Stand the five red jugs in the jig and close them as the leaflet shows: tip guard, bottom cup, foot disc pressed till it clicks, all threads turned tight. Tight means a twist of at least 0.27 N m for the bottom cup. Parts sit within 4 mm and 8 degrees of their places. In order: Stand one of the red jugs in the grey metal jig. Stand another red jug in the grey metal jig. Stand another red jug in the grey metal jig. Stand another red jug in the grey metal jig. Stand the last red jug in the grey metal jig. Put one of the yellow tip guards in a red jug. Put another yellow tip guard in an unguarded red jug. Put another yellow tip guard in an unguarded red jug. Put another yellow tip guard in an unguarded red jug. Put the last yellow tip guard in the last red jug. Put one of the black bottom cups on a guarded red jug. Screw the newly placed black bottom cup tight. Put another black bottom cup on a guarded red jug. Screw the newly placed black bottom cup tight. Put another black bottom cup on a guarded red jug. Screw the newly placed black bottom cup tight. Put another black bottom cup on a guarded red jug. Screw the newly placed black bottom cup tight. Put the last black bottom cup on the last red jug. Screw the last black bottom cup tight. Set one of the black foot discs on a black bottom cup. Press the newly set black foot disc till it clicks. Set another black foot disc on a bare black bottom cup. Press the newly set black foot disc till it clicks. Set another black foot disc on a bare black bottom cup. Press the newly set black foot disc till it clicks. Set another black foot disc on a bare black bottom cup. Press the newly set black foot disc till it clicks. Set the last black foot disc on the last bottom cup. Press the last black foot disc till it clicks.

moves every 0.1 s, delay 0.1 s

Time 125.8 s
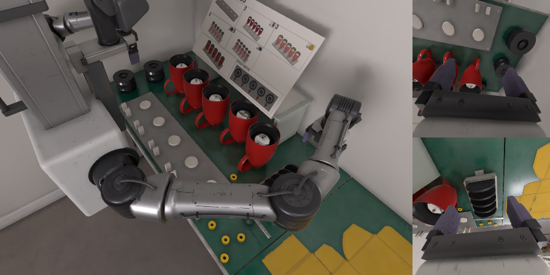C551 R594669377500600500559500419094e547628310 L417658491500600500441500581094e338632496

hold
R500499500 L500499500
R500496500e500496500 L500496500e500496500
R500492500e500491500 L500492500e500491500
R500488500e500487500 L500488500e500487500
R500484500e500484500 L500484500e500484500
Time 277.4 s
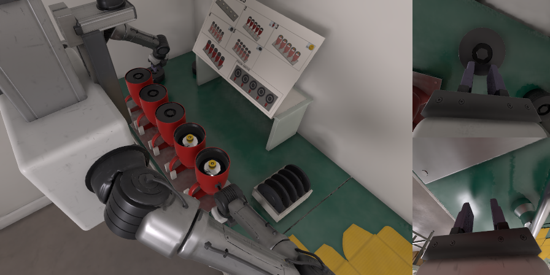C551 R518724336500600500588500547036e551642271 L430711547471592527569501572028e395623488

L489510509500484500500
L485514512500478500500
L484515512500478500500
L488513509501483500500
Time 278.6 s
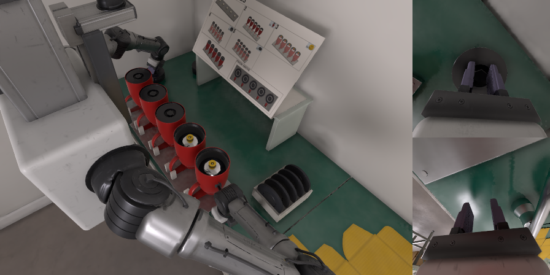C551 R518724336500600500588500547036e551642271 L422721553463592514537501593025e407637484

hold
L500501499
L500499499
L501494498
L505478493
L509462487e474460511
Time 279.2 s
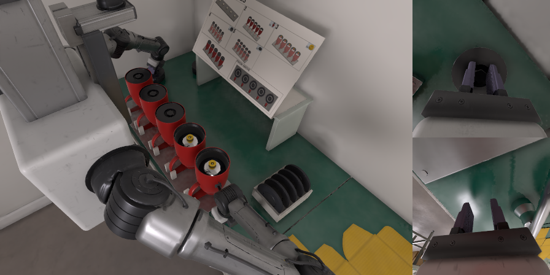C551 R518724336500600500588500547036e551642271 L422720553463592514537500593024e406635485

L513450482
L515445477
L517444473
L517445470
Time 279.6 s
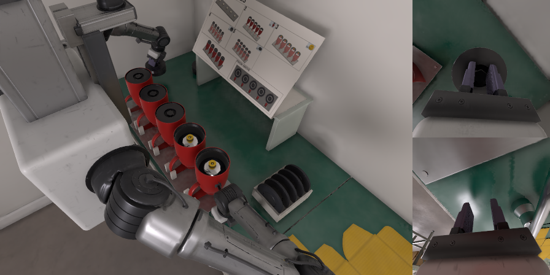C551 R518724336500600500588500547036e551642270 L428698544463592515537500593024e391615488

L517448468
Re500500501 L518451464e485477498
L517458458
L517464452
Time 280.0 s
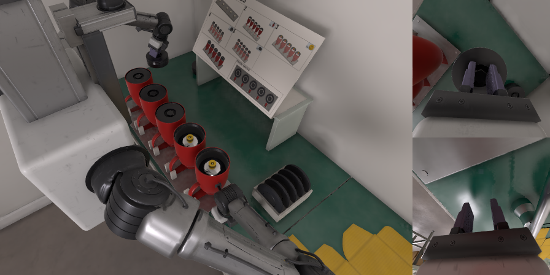C551 R518724336500600500588500547036e551642271 L434679532463592515537500593024e385608488

L516472447
L516479444
L515485444e503493500
L513489446e508494501
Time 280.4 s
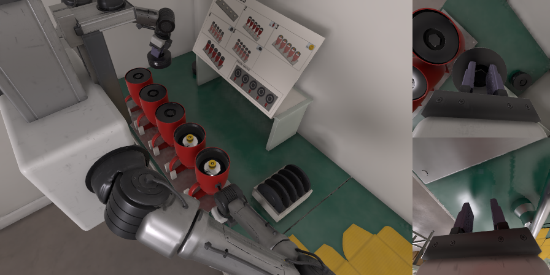C551 R518724336500600500588500547036e551642271 L442666507463592515537500593024e382603487

L510492458e508496501
L506496473e506496501
L503498487e504498500
Le502500500
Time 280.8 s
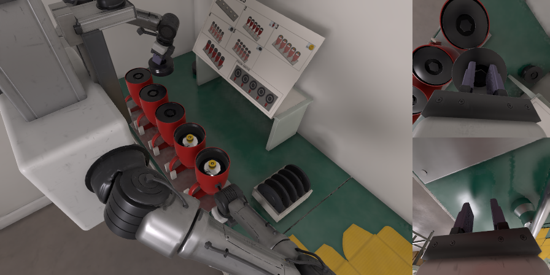C551 R518724336500600500588500547036e551642271 L446663492463592515537500593024e384601487

hold
hold
hold
B500503495
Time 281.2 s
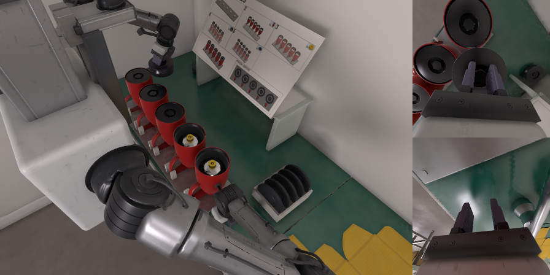C551 R518724336500600500588500547036e551642271 L446663492463592514537500593024e384602487

B500508487
B500514477
B500520468
B499526459
